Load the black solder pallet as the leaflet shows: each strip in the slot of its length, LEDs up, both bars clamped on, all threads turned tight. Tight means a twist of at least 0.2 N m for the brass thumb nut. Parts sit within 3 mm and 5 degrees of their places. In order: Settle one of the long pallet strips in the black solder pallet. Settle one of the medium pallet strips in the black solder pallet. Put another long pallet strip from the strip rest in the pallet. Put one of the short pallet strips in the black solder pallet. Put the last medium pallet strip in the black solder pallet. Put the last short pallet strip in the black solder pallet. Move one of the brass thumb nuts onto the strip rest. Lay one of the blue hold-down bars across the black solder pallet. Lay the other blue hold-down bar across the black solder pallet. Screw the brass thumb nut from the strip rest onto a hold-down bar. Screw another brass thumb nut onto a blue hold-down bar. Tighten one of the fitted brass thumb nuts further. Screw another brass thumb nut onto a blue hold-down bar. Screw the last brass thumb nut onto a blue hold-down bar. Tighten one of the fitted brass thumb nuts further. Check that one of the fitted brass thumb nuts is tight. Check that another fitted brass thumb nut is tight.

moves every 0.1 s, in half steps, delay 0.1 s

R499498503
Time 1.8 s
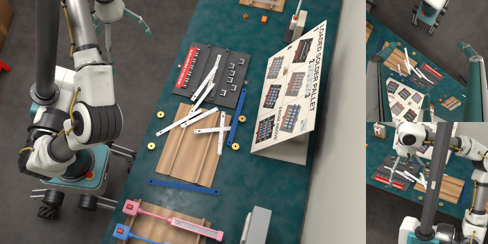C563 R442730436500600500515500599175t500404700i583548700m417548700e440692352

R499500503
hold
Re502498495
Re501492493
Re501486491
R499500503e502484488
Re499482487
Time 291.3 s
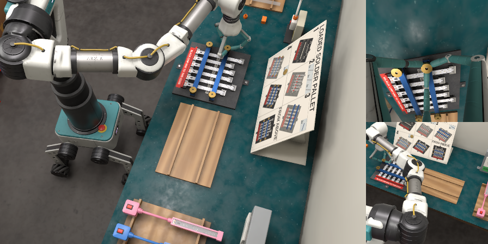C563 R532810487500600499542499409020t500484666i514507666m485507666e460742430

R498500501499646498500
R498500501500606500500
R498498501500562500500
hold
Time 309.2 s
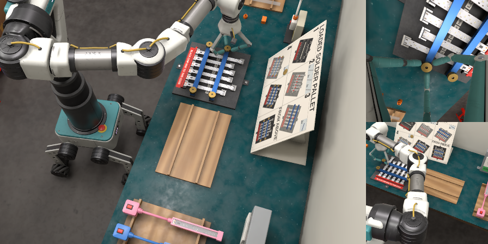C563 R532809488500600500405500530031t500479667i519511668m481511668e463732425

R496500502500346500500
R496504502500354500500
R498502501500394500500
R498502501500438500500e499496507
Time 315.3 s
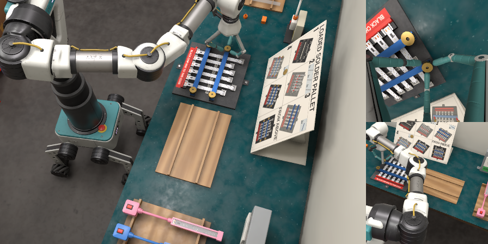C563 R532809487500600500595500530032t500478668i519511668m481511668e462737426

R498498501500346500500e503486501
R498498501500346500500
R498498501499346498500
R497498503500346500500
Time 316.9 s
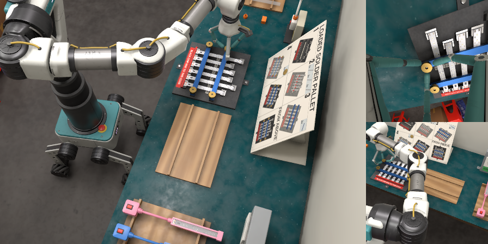C563 R532809487500600500414500450032t500478668i519511668m481511668e463731425

hold
hold
hold
hold
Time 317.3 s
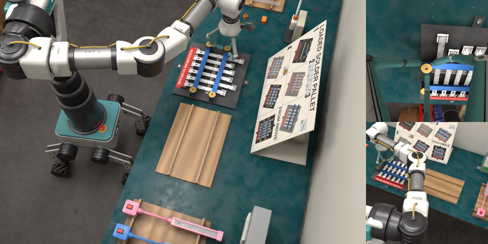C563 R532810487500600500430500429032t500478668i519511668m481511668e463730426

Rt500503500i498499500m503498500
R497498503500502500500t500505500i496497500m504497500
R497498503500504500500t500505500i496497500m505497500
Rt500505500i496498500m505497500
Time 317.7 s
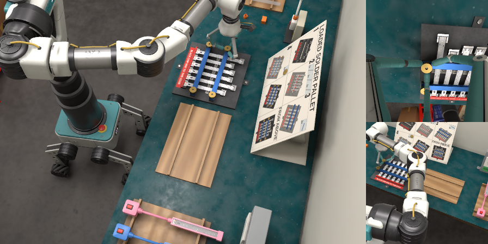C563 R532810487500600500430500429024t500482668i516509668m484509668e463730426

R498498501500504500500t500499500i499500500m500500499
R498500501500512500500t500505496i493497496m506496496
R498500501500548500500t500511493i487493492m513492492
R498498501499590498500t500515491i483490489m517490489e500504500
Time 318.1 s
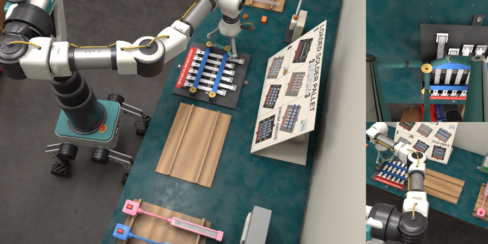C563 R532810487500600500426500432021t500484667i515508667m486509667e463731426

R498496501499622498500i484491491m516490490
R498496501500638500500
R498496501502644499500t500513493m514489491e500506504
R498496501502646499500
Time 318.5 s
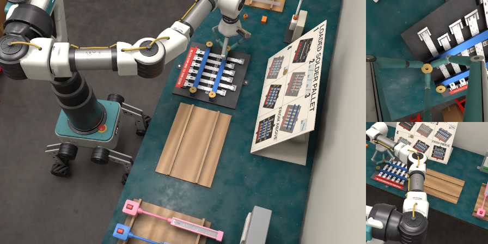C563 R532810487500600500401500489019t500485666i514508666m487509666e463732426

R498496501500648500500
R498496501500648500500
R498496501500648500500e499506507
R498496501500648500500
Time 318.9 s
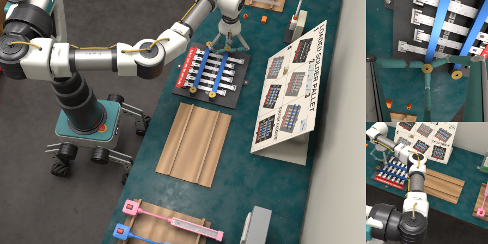C563 R532810487500600500423500564019t500485666i514508666m487509666e462733426

R498496501500648500500
R498496501500644500500
R498496501500624500500m514487491e496508506
R498496501500598500500
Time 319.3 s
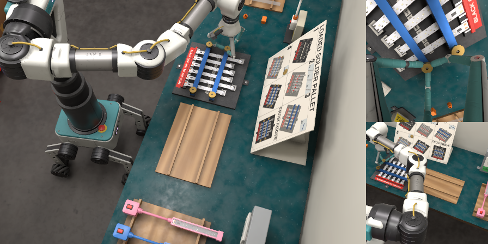C563 R532810487500600500492500600019t500485666i514507666m488510666e462734426

R498496501500578500500
R498496501502570499500i483493491m512486491
R496496502502566499500
R496496500502562499500
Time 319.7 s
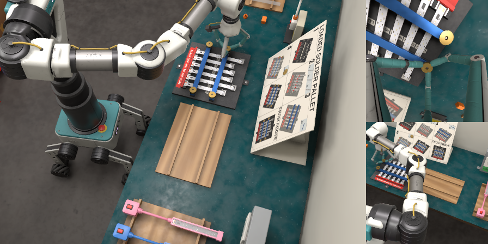C563 R532810487500600500536500593019t500484666i515506666m489510666e462735427

R496496500500544500500
R496496502500526500500m510484491e500496506
hold
hold
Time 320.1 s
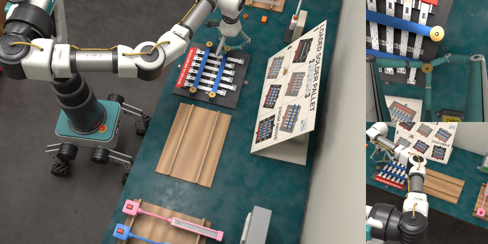C563 R532810487500600500557500582019t500485666i515506666m489511666e462736426

Ri482495490m509483491
hold
R496496502500506500500
R498496501500530500500m509482491
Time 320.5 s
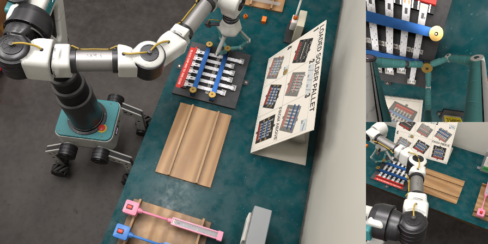C563 R532810487500600500557500582019t500484666i515506666m489511666e462736426

R498496501500554500500
R496496502499552498500
hold
Ri482496491m508481491
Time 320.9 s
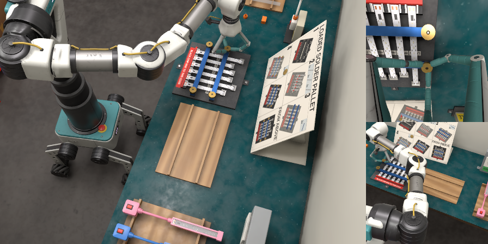C563 R532810487500600500574500567019t500484666i514506666m489510666e462736427

hold
hold
R496496500500502500500
R496496500500506500500
R496496502500530500500i484495491m508480490
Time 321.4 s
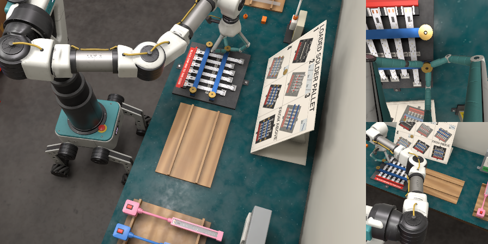C563 R532810487500600500576500565019t500484666i514508666m489510666e462737427

R496496502500554500500
R496496502500552500500
hold
R496496502
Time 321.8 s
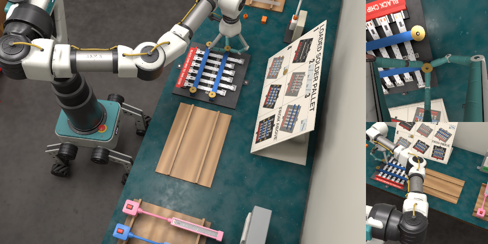C563 R532810487500600500589500546019t500485666i515508666m485502665e462737427

Ri481493490m512496494
R502496504499504498500m511501496
Ri482492491m511502496
hold
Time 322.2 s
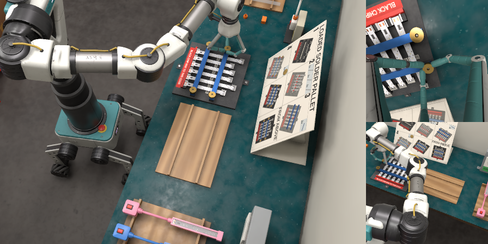C563 R531810487500600500591500542017t500487665i515509666m486496665e461738426

Ri483491490m512503495
Rt500508495i487493493m508500496
Rt500503499i495498498m503501499
Rt500499500i499500500m499500500
Rt500499500i500501500m499501500
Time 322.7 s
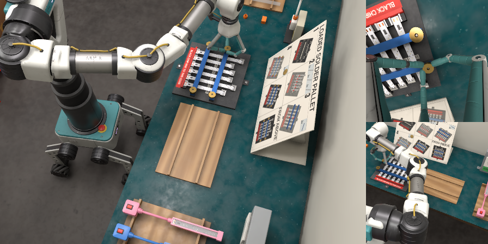C563 R531810487501600500591499542019t500486666i516508666m486496665e461738426

Rt500499499i500501500m498501500
Rt500499499i501502500m498502500
Rt500495500i504503500m495507501
Rt500492501i506504500m491511501
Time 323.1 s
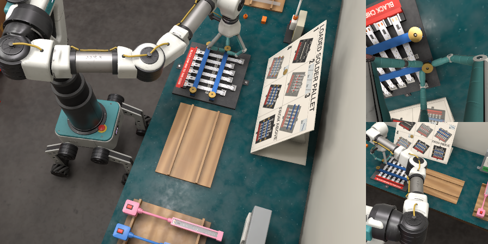C563 R532810487501600500591499542024t500482666i517510667m483497665e461738427

Rt500492501i503502500m491512501
Rt500498501m498510501
Ri499499501m503505501
hold
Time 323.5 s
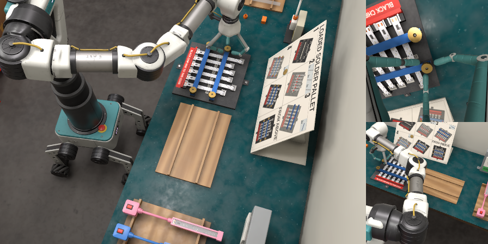C563 R532810488500600500591500542038t500475667i521513667m476512667e462738427

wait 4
R497498503
hold
hold
hold
R498498501500496500500t500502500i498499499m502499500
R498498501500492500500t500502499i497498498m503499499
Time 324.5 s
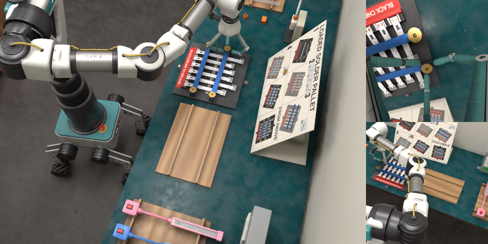C563 R532810488500600500591500542036t500476667i521512668m479512667e461738427

R498496501500492500500t500507497i492495496m508496496
R498496501501492502500t500501500i499499500m502499500
Rt500499502i502502502m498501502
Rt500497502i504503503
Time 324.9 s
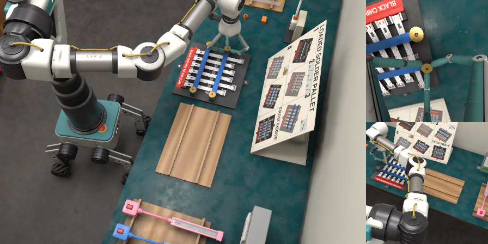C563 R532810488500600500589500546026t500480666i516509666m483510666e462738427

Ri502501501
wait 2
Rt500505500i495498500m504497500
R498498501499502498500
R498498501499504498500t500505500i496498500m504498500
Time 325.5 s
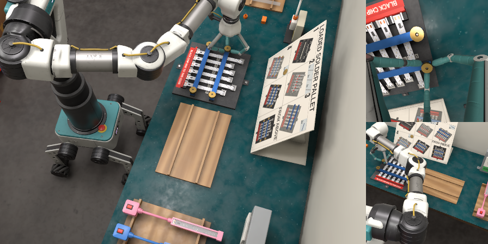C563 R532810488499600500589500546026t500481667i516510668m483509668e462738427

Rt500499500i496497500m505498500
R498498501500504500500t500503498i497498498m503498498
R498498501500504500500t500509495i490494494m509495494e502494506
R496498502500508500500t500514492i485492490m514492491e502496506
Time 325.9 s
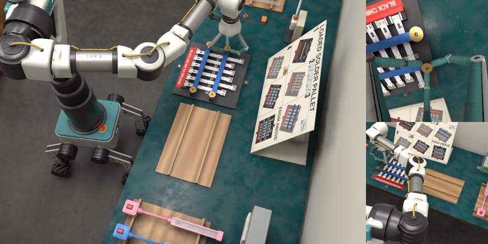C563 R532810487500600500590500545021t500482667i514508668m485508667e462738427

R498498501500512500500t500514491i483491489m516491490e500494506
R498496501500528500500t500513492i484491490
R499496503500546500500t500513493
R498496501500560500500i484492491
